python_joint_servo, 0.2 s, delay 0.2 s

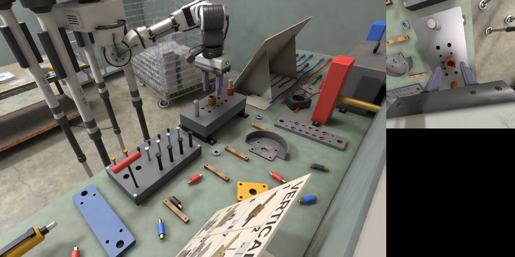R joints -56 104 77 111 72 97 47, 682 -14 983, 0 0 -100, -97 25 0, 44. Torso joints 578. Base. Camera 964 -620 1343, -41 67 -62, 87 48 -5
arm.servo_j([-0.977, 1.821, 1.347, 1.935, 1.256, 1.687, 0.820])
arm.gripper.move(0.044)
torso.move(0.578)
base.move(0.000, 0.000, 0.000)

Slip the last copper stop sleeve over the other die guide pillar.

arm.servo_j([-0.979, 1.786, 1.396, 1.966, 1.304, 1.648, 0.807])
